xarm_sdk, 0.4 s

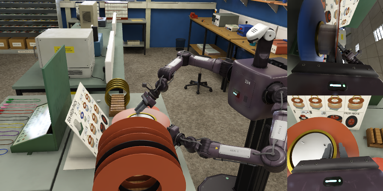R 663 -236 970, 71 -3 -70, -3 -100 1, 24. L 602 -49 945, 53 -85 -1, 0 -1 100, 2. Base. Camera 1022 968 1680, -28 -85 -44, -95 30 2
right.set_servo_cartesian([662.8, -235.6, 969.7, 179.2, -45.2, -1.2])
right.set_gripper_position(185)
left.set_servo_cartesian([601.7, -49.5, 945.1, 90.3, -0.1, 32.0])
left.set_gripper_position(13)
base.move(0.0, 0.0, 0.0)

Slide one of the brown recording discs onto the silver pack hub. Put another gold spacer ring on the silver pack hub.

right.set_servo_cartesian([659.8, -247.2, 995.5, 179.2, -45.2, -1.2])
left.set_servo_cartesian([600.8, -49.5, 933.3, 89.8, -0.1, 32.0])
left.set_gripper_position(0)
base.move(0.0, 0.1, 0.0)
